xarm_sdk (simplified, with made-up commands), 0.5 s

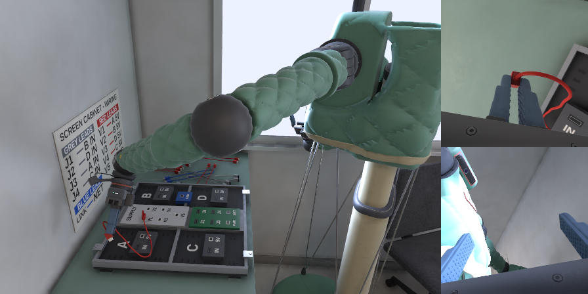R 244 -188 1178, 20 47 86, 98 -15 -14, 110. L 542 763 1045, -14 60 -78, 48 -65 -59, 11. Base. Camera -108 1272 1664, 44 -80 -41, -87 -48 1
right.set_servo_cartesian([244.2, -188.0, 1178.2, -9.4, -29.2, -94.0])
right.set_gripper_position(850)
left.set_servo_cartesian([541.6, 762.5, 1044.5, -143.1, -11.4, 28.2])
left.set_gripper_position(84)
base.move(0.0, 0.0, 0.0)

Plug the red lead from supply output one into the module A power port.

right.set_servo_cartesian([244.4, -187.8, 1178.3, -9.5, -29.2, -93.9])
left.set_servo_cartesian([553.0, 686.9, 1043.7, -156.0, -30.6, 68.2])
left.set_gripper_position(0)
